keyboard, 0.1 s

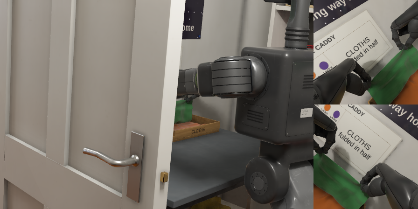R 169 407 2178, -48 83 28, -71 -56 43, 0, tips 15 37 125, 24 47 125, 8 49 125, -10 43 56, -22 42 50. L 44 407 2047, -26 83 49, 39 56 -73, 0, tips 16 -34 123, 23 -45 124, 6 -44 123, -10 -43 56, -22 -42 51. Base. Camera 537, 2 20 98, 100 -8 0

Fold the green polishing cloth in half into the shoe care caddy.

R> f2 L> f2
